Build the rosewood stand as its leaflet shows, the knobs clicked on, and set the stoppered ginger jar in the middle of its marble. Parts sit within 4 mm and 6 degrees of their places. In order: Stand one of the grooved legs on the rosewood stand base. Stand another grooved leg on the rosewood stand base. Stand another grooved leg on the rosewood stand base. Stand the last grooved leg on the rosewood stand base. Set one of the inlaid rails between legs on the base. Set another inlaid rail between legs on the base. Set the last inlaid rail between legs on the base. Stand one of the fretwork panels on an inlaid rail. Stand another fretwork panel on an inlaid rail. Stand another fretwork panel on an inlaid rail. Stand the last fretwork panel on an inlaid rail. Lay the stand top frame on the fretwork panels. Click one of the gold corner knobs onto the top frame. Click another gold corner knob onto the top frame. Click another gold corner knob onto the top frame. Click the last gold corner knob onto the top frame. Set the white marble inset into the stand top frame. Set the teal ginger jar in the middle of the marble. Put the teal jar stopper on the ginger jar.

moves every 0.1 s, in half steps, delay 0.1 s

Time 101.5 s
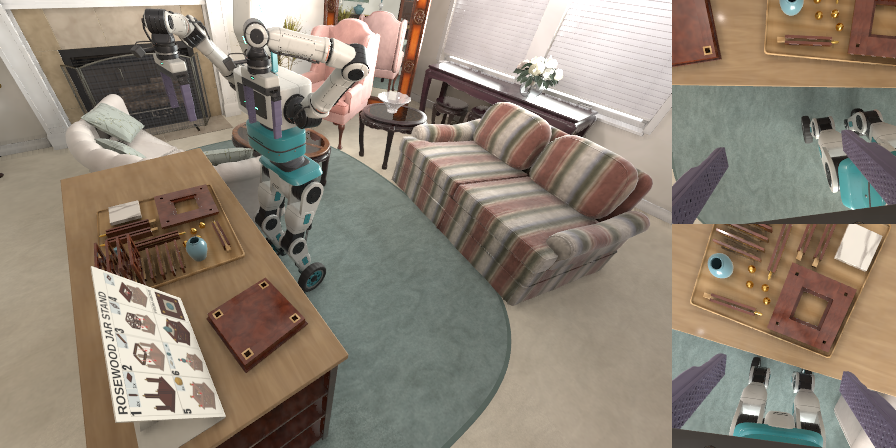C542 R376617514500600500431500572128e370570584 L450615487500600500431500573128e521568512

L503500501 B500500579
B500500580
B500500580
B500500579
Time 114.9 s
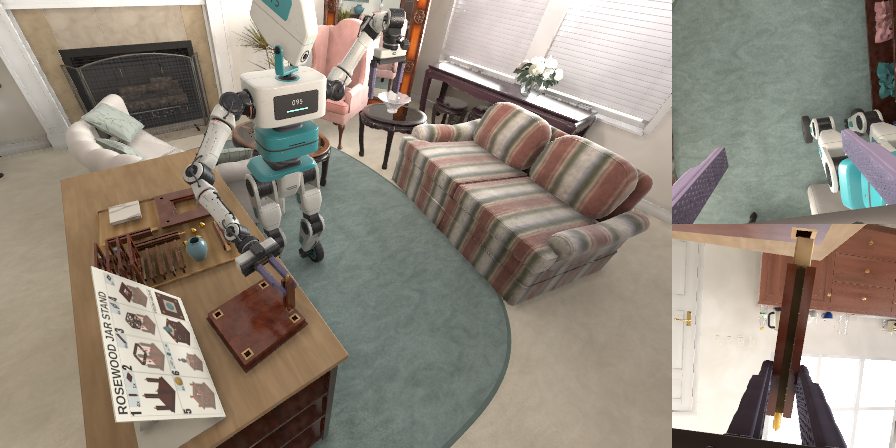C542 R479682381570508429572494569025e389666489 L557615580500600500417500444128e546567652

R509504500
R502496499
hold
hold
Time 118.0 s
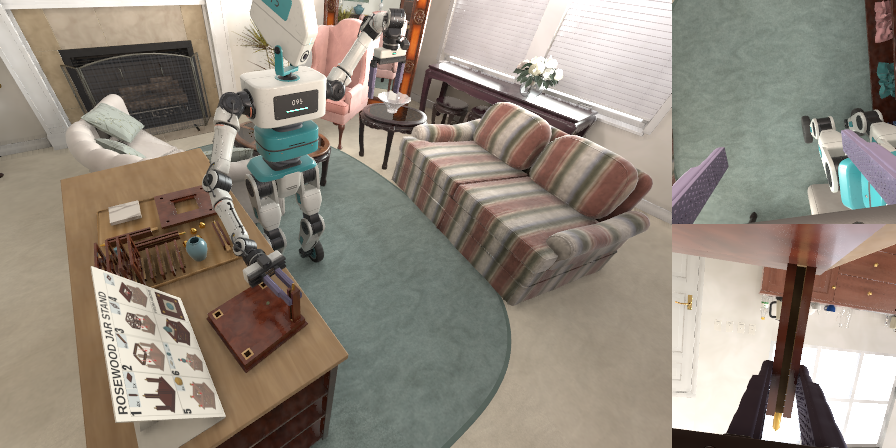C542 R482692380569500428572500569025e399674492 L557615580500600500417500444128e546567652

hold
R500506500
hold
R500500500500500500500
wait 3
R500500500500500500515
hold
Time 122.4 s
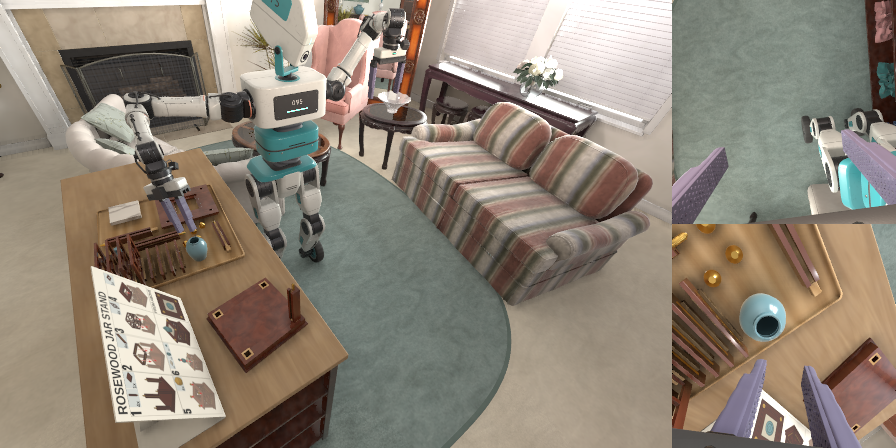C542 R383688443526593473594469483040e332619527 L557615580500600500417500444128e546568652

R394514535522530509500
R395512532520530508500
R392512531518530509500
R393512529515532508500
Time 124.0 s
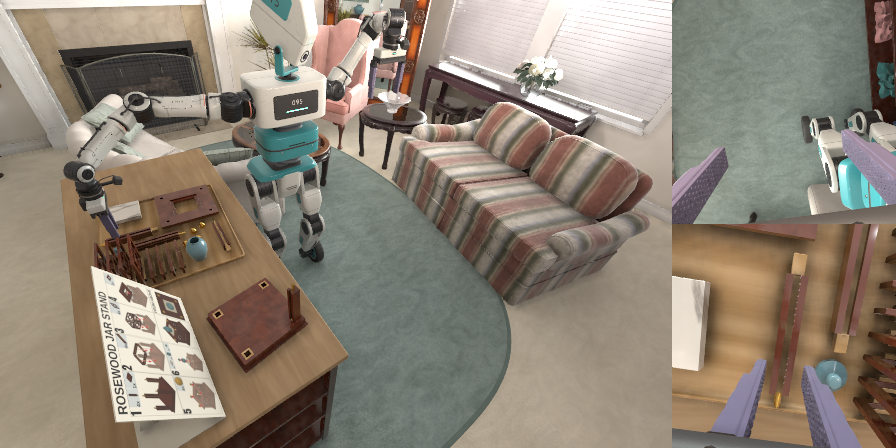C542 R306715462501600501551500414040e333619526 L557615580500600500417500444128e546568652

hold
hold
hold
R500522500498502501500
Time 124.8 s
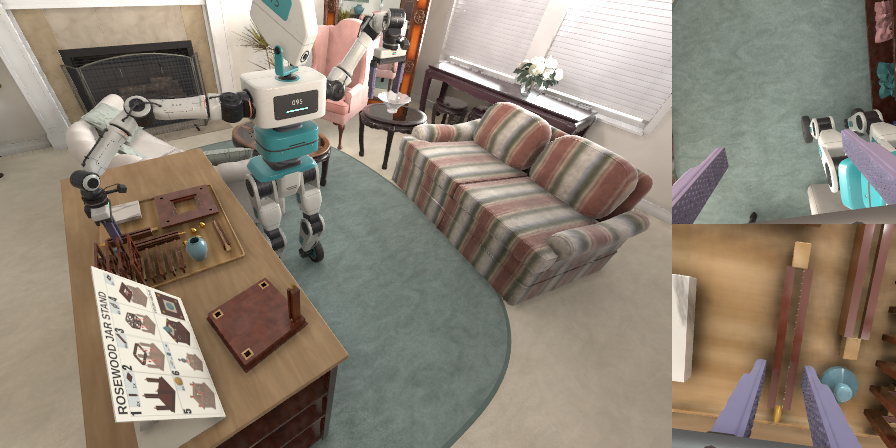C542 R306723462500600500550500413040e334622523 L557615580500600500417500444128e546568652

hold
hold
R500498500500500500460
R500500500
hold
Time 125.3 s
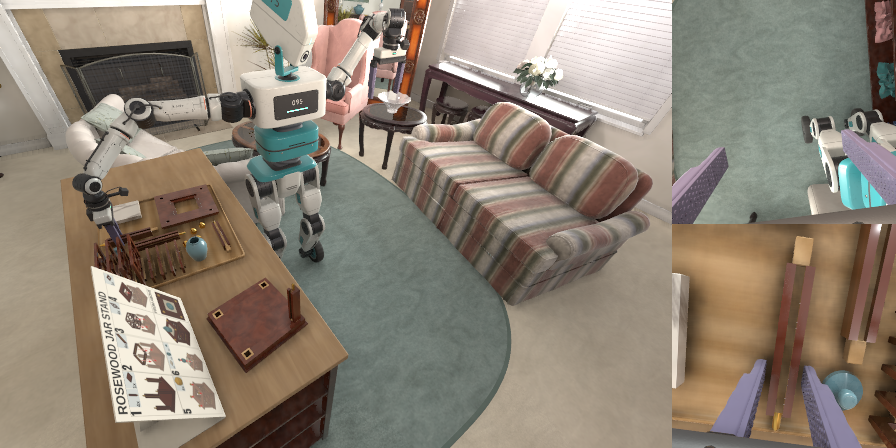C542 R306726462500600500550500413040e334623522 L557615580500600500417500444128e546568652

hold
hold
hold
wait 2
R500464500
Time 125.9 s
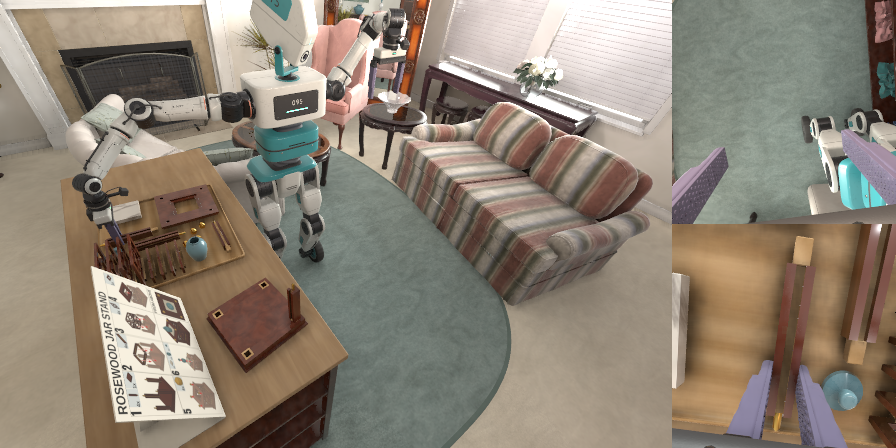C542 R306727462500600500550500413025e334623522 L557615580500600500417500444128e546568652

R500428500
R499406503
R500400500e491480534
R500398500e493482531
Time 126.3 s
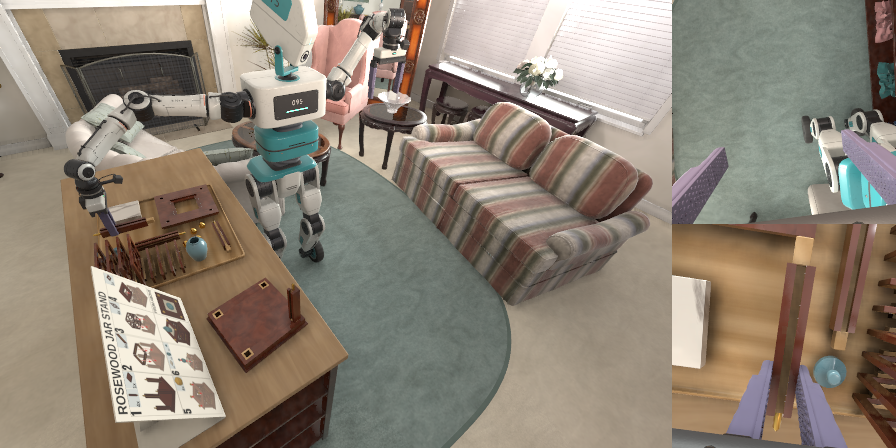C542 R306713462500600499550500413025e332619528 L557615580500600500417500444128e546567652

R502398499
R501398502
R501398502
R502398499
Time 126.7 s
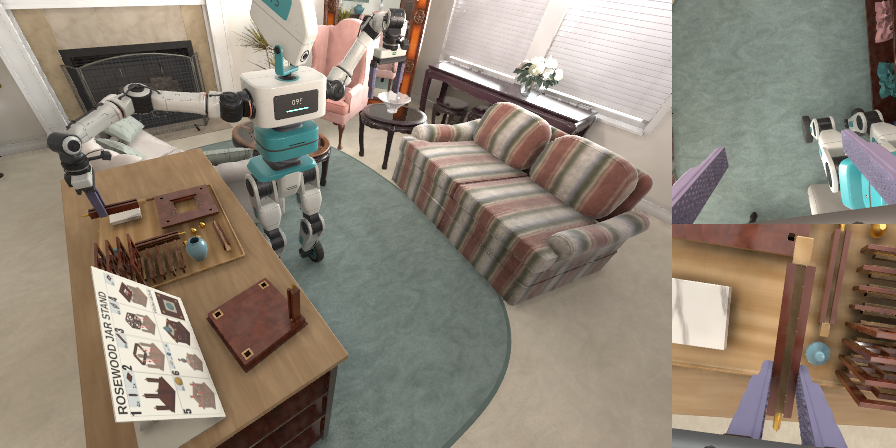C542 R306687462500600499550500414025e331614533 L557615580500600500417500444128e546567652

R502400499
R500400500
R502400499
R502410499
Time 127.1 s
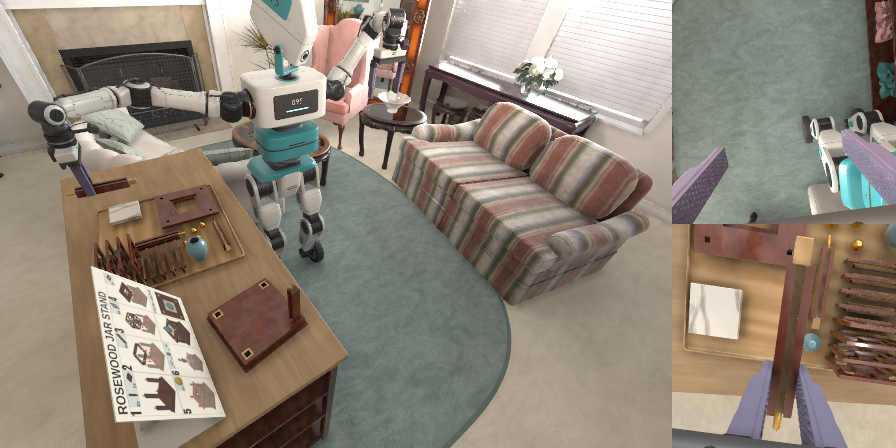C542 R306664462500600499550500413025e332610532 L557615580500600500417500444128e546567652

R502428499e513474482
R502460499e510478488
R500488500
R500500500
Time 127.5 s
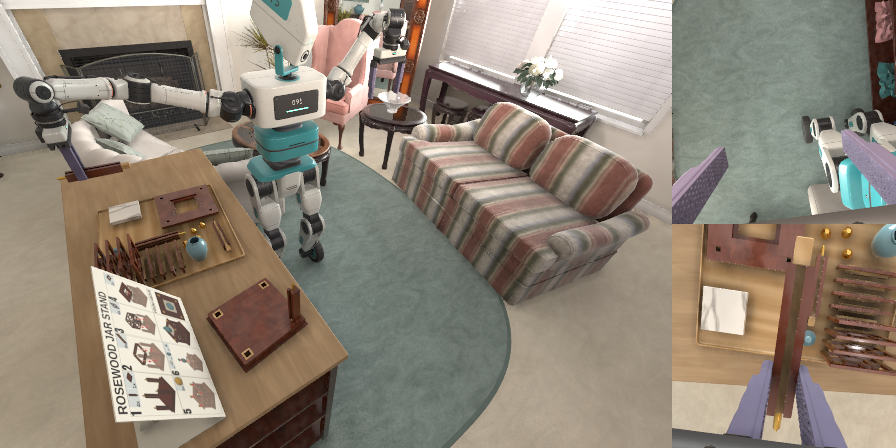C542 R306651462500600500550500413025e334605529 L557615580500600500417500444128e546567652

hold
hold
B503500500
B508500500
B513500500
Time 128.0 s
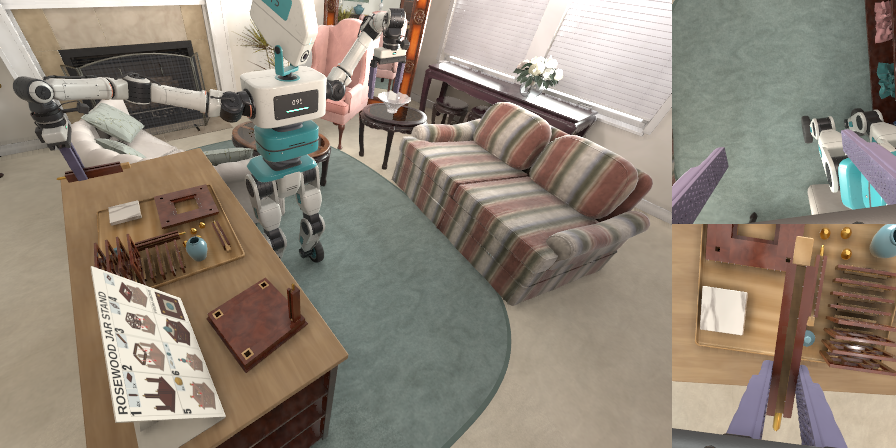C542 R306652462500600500550500413025e335605528 L557615580500600500417500444128e546567652

B519500500
B524500500
B529500500
B534500500
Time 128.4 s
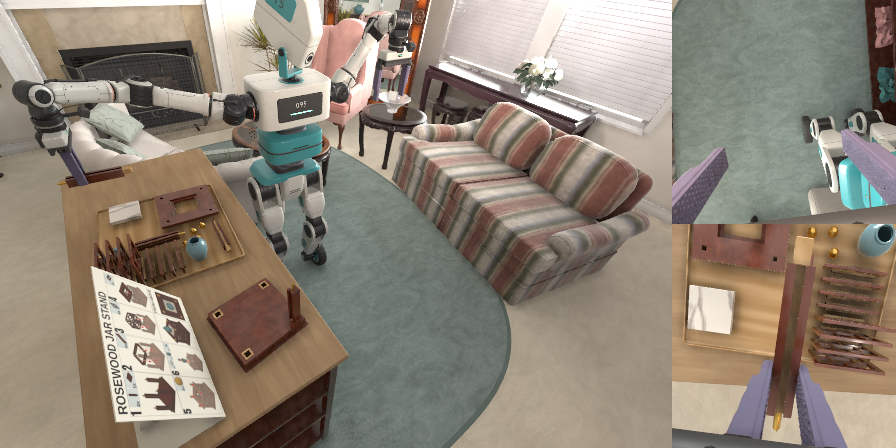C542 R310652455500600499550499413025e339605522 L561615574500600500417500444128e550567645

B539500500
B543500501
B547500501
B551500500
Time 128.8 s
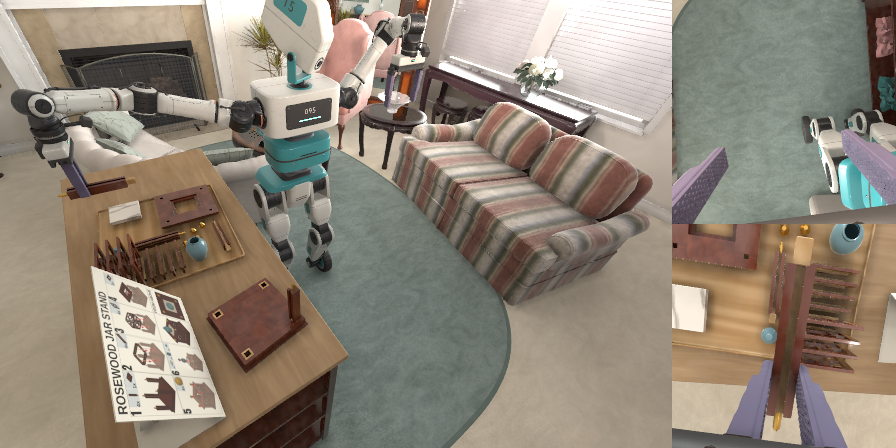C542 R320652441500600500550500414025e349605508 L571615560500600500417500444128e560567631

B555500500
B559500500
B562500500
B564500500
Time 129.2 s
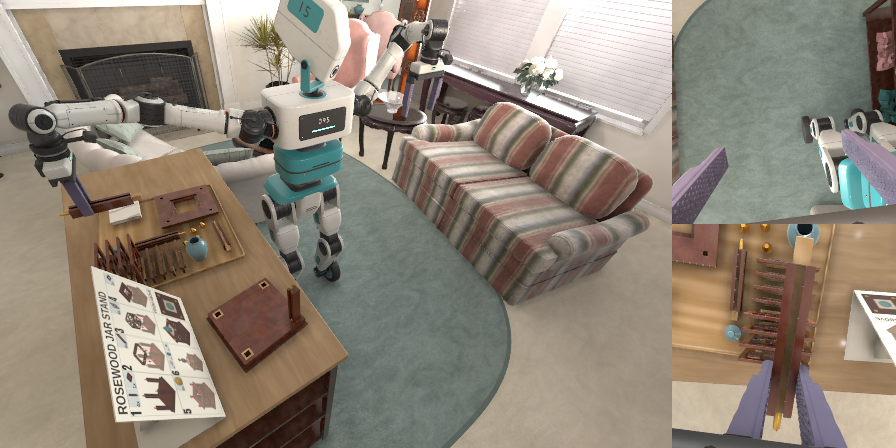C542 R334652421500600500550500414025e362605487 L585615540500600500417500444128e573567611

B566500501
B568500501
B570500500
B571500500
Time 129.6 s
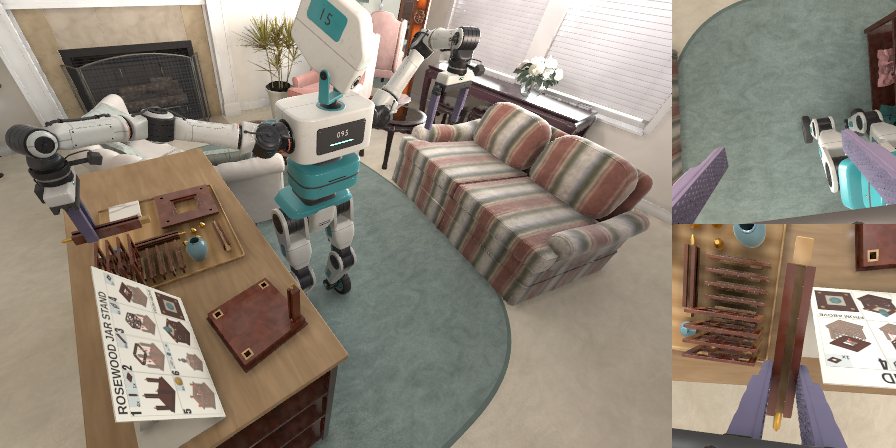C542 R353652393500600500550500414025e379605463 L604615512500600500417500444128e590567587

B572500500
B573500501
B573500501
B572500500
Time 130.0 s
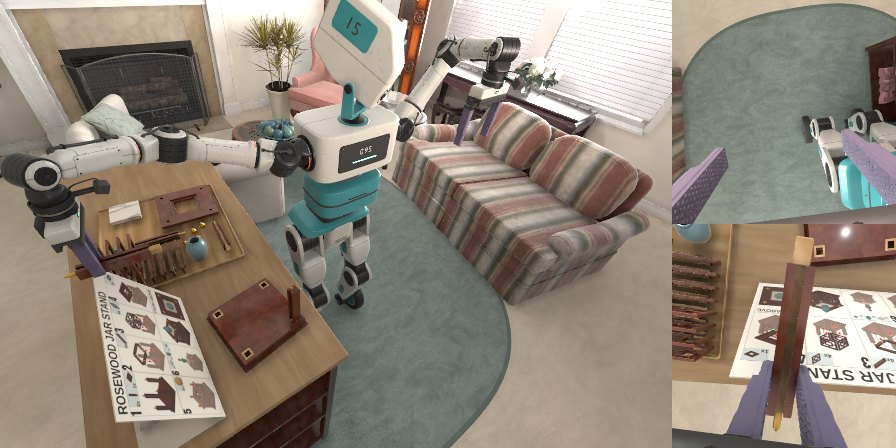C542 R371652366500600500551500414025e397605436 L622615485500600500417500444128e608567560

B571500500
B569500500
B568500500
B566500501
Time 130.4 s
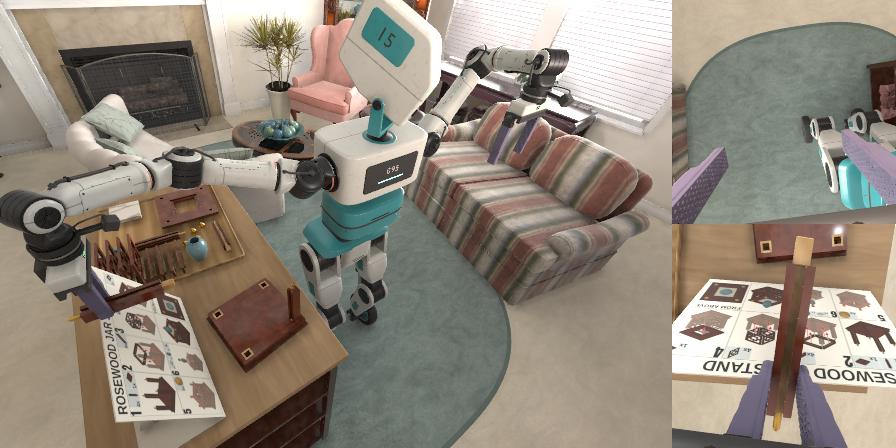C542 R387652343500600500551500414025e415605410 L637615462500600500417500444128e626567534

B563500501
B560500500
B558500500
B554500500
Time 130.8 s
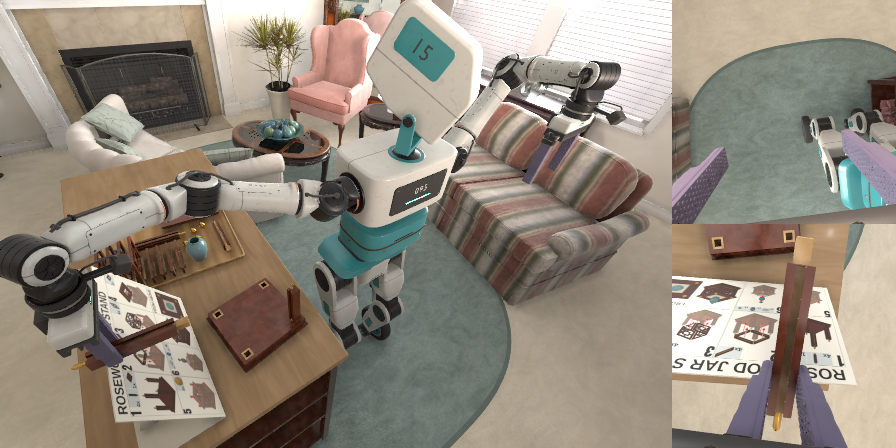C542 R405652316500600500551500414025e431605386 L655615436500600500417500444128e642567511

B550500500
B546500500
B542500501
B538500501
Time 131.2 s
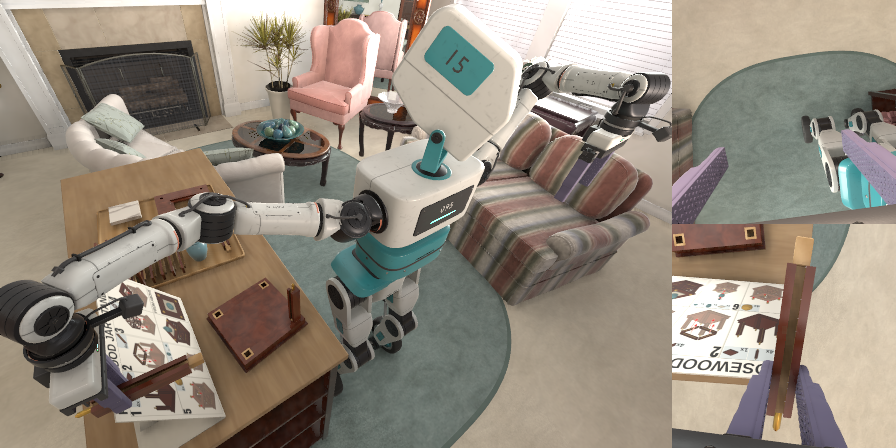C542 R417652298500600500551500414025e444605367 L668615418500600500417500444128e655567492

B533500500
B527500500
B522500500
B517500500
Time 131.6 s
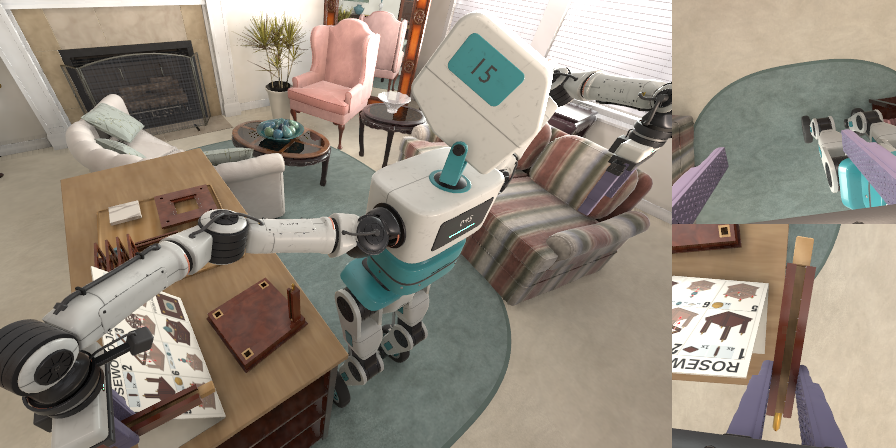C542 R425652287500600500551500414025e453605355 L675615408500600500417500444128e663567480

B512500500
B507500500
hold
hold
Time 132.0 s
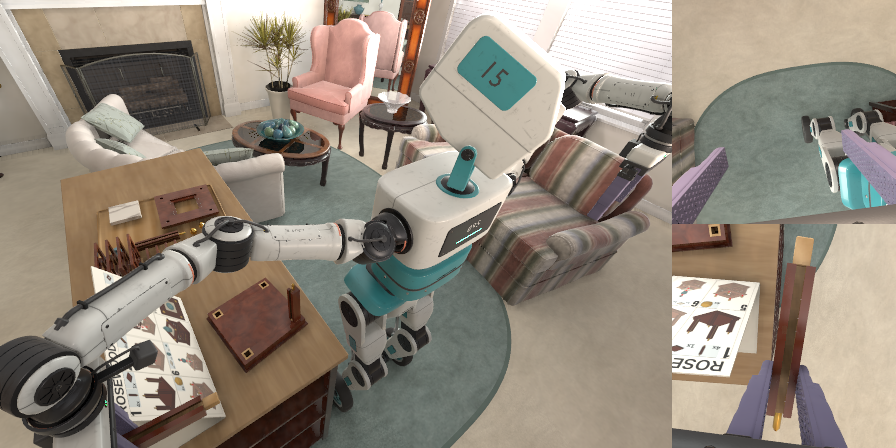C542 R428652283500600500551500414025e456605350 L678615403500600500417500444128e666567475

hold
hold
hold
R497510533510512511500
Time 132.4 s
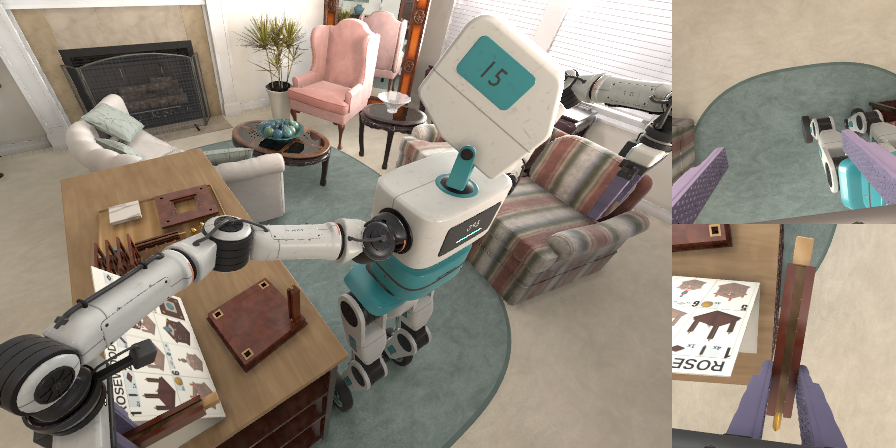C542 R428652283500600500551500414025e456605350 L678615403500600500417500444128e666567475

R492522567520524521500e495474550
R491528586523530526500e500458556
R491530595525534530500
R492530597524534533500
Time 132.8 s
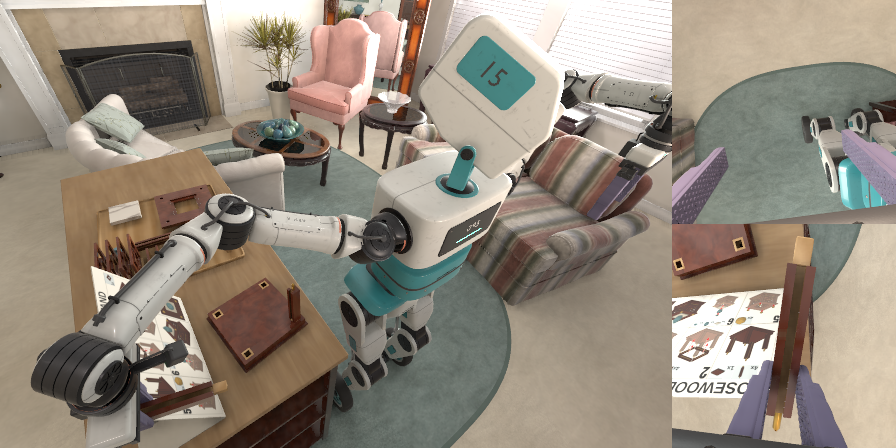C542 R426657298484598515532519407025e455599359 L678615403500600500417500444128e666567475

R491528595523532535500
R489526596521532536500
R490526593518532538500
R492526592517530541500
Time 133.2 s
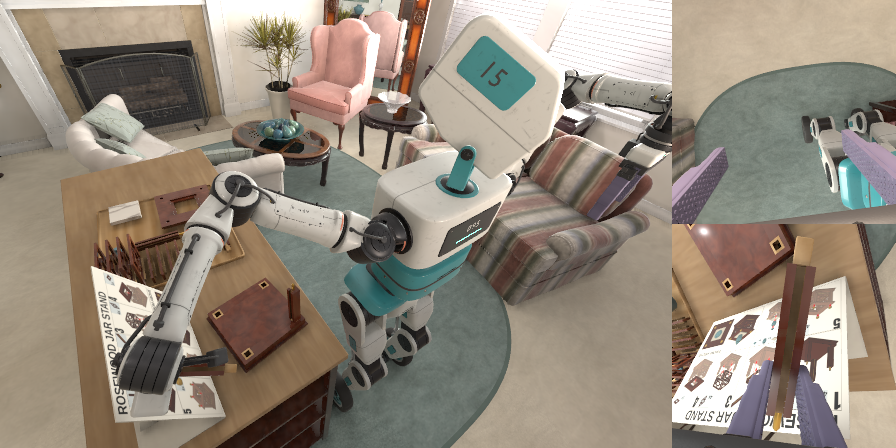C542 R424663319464586536500539408025e456593368 L678615403500600500417500444128e666567475

R492526592516528544500
R492524592514526545500
R492522592512524545500
R493524591511522546500
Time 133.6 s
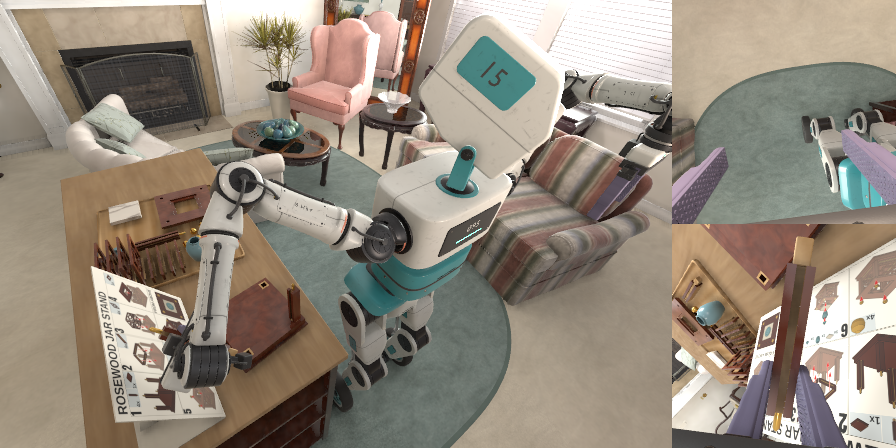C542 R422669340447566554467543416025e459588370 L678615403500600500417500444128e666567475

R495524590509520547500
R494522589509518547500
R494522589508516550500
R497522590506514551500e490540451
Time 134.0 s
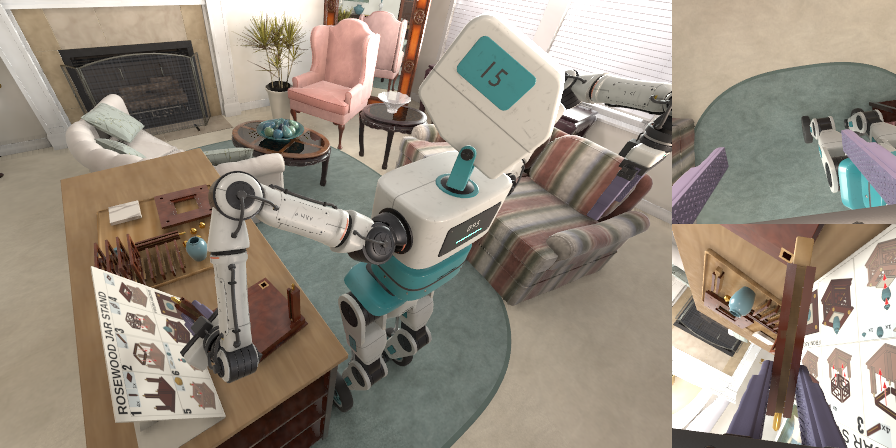C542 R420675361436539566442531425025e460588363 L678615403500600500417500444128e666567475

R498522587506510551500e488552450
R498524578506508546500
R499524568505506540500
R499528550502504530500
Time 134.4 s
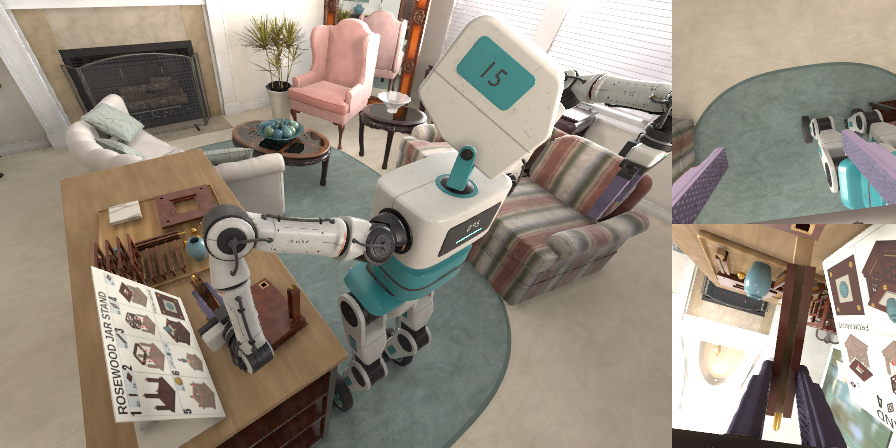C542 R419680379431510571429510430025e457599352 L678615403500600500417500444128e666568475

R500530534499502521500
R502520517499500512500
R502508504499500503500
hold
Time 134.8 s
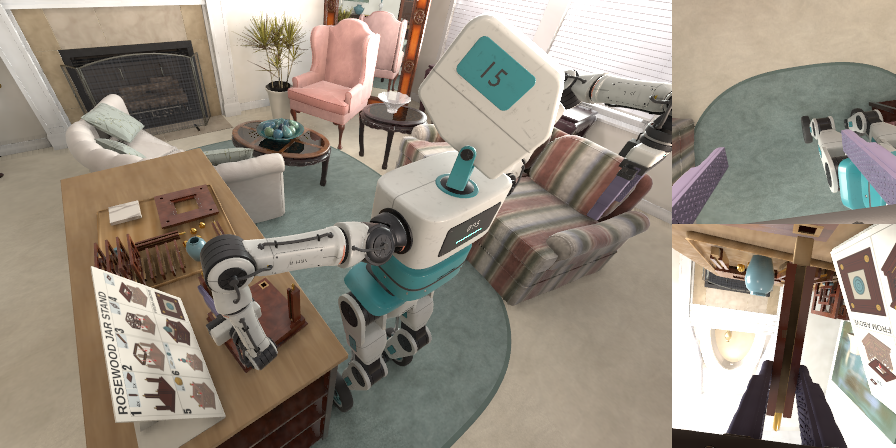C542 R419685385430500572428500430025e458610343 L678615403500600500417500444128e666567475

R500500500
hold
R500504500
R500508500
R500510500498502501500
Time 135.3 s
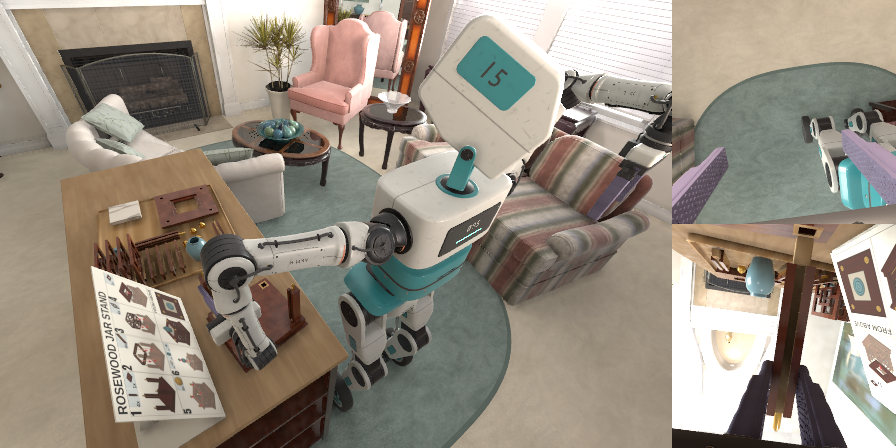C542 R419685385431501572428500431025e458610343 L678615403500600500417500444128e666567475

R500510500
R502510499500500500500
R502510499
R500512500
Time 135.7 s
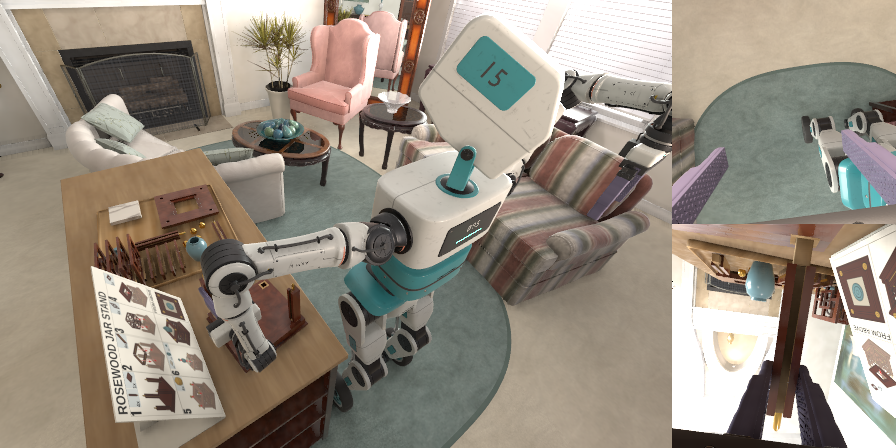C542 R419687385431501572428500431025e458612341 L678615403500600500417500444128e666567475

R500512500
R500510500
R500510500
R500510500
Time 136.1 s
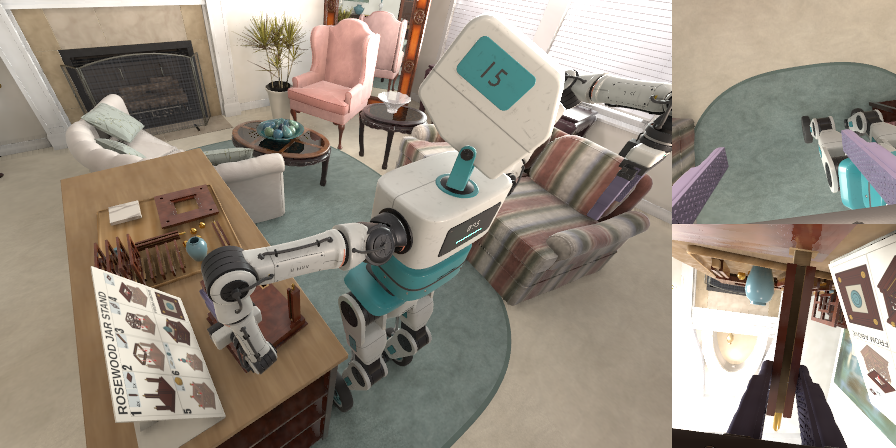C542 R419690385431501572428500431025e458615340 L678615403500600500417500444128e666567475

R500510500
R500510500
R500508500
R500504500
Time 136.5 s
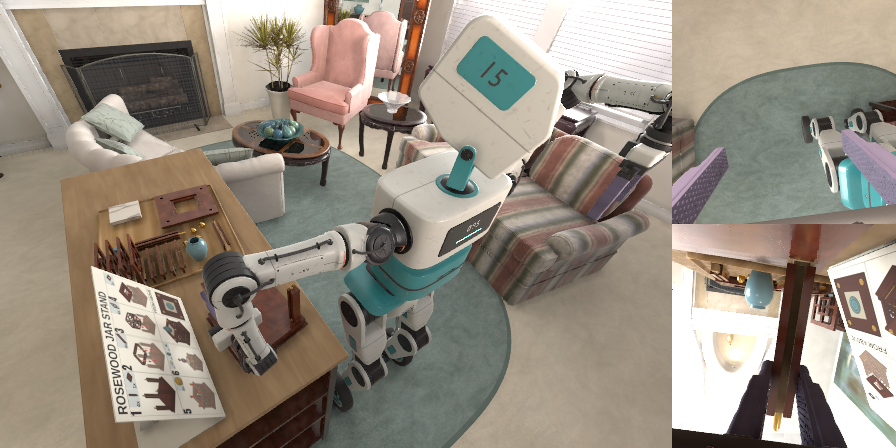C542 R419692385431501572428500431025e459617338 L678615403500600500417500444128e666567475

hold
hold
R500500500500500500515
hold
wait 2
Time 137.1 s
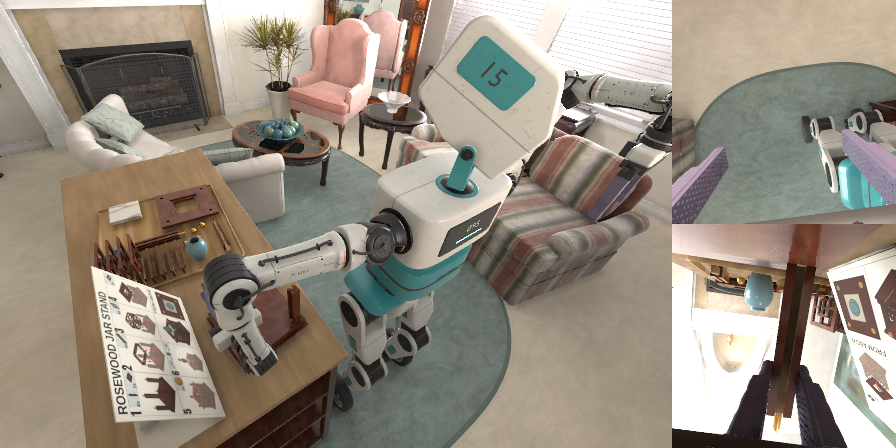C542 R419693385431501572428500431026e459617338 L678615403500600500417500444128e666567475

hold
hold
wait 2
R500470500
R500438500
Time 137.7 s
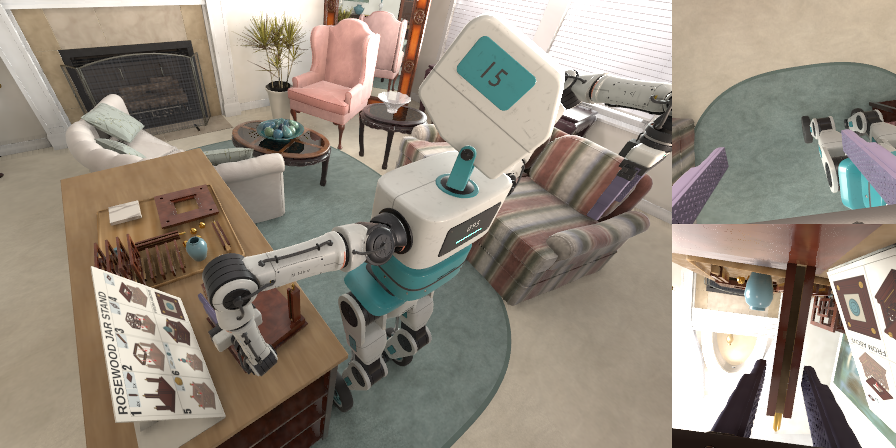C542 R419692385431501572428500431040e459617338 L678615403500600500417500444128e666567475

R501420502e492426554
R501414502e501424549
R499410503e520416526
R498410501e533414512
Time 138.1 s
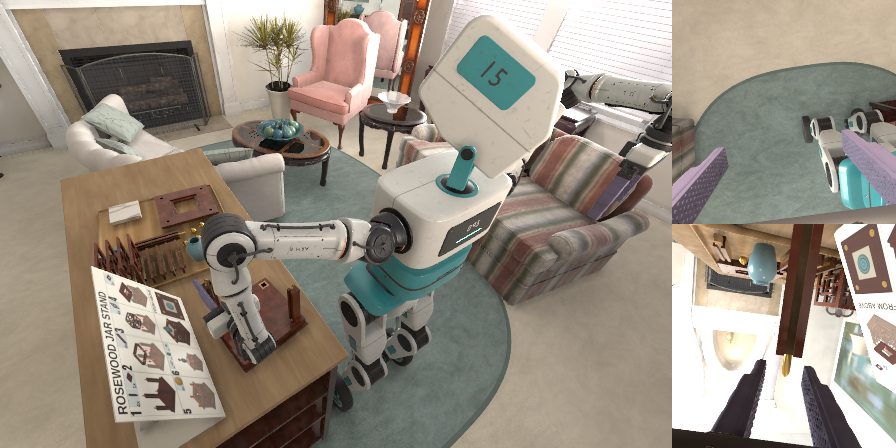C542 R419677386431501572428500431040e458602348 L678615403500600500417500444128e666567475

R502420499e537424506
R502436499e532442506
R499464498
hold
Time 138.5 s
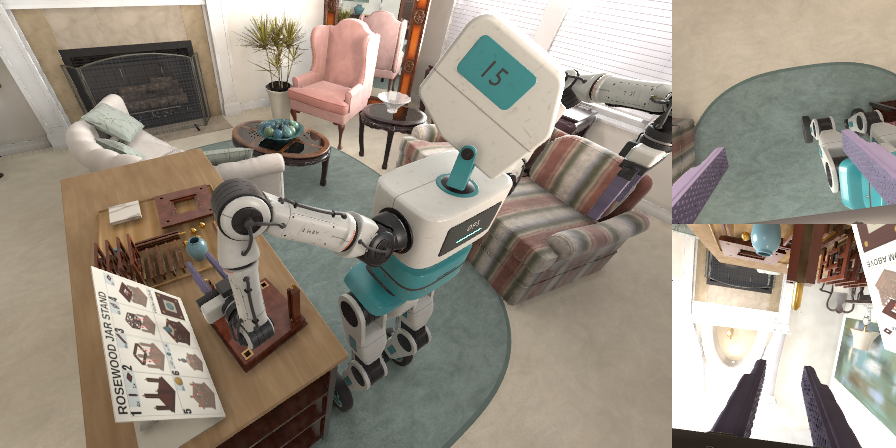C542 R419658385431501572428500431040e465584350 L678615403500600500417500444128e666567475

hold
hold
hold
hold
B498500500
